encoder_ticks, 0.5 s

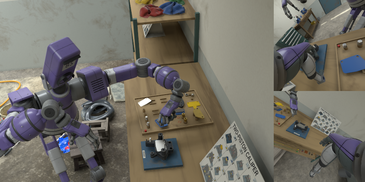R joints 130 42 -65 111 -88 81 -156, 481 -54 1089, 0 1 -100, 67 74 1, 96, tips 15 -12 123, 21 106 124, 4 106 125, -13 107 122. L joints -40 98 70 80 129 -85 -92, 440 438 918, 7 1 -100, -7 100 1, 35, tips 15 -13 110, 15 -81 112, 6 -44 74, -10 -40 66. Torso joints 344. Base. Camera 1479 -371 2014, -71 43 -55, 56 83 -7
3522,2528,1309,3314,1042,2974,277,96,15,-12,123,21,106,124,4,106,125,-13,107,122,1595,3158,2849,2960,3520,1081,1001,35,15,-13,110,15,-81,112,6,-44,74,-10,-40,66,344,0,0,2048

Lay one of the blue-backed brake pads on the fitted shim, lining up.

3521,2528,1308,3315,1041,2973,277,96,15,-12,123,21,106,124,4,106,125,-13,107,122,1605,2970,2840,2979,3447,1163,1137,34,15,-13,110,15,-81,112,7,-44,74,-10,-40,66,345,0,0,2048
